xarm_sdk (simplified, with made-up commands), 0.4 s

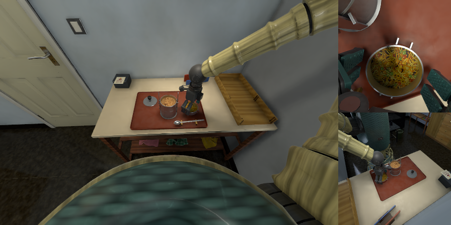R 585 -160 33, 0 0 -100, 74 -67 0, 111. Base. Camera 126 -4 560, 62 -3 -78, -5 -100 0
arm.set_servo_cartesian([585.1, -159.5, 32.6, -179.8, 0.0, 48.2])
arm.set_gripper_position(841)
base.move(0.0, 0.0, 0.0)

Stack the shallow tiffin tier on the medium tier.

arm.set_servo_cartesian([585.5, -158.9, 31.9, -179.9, 0.0, 48.2])
arm.set_gripper_position(598)
base.move(-0.2, 0.0, 0.0)
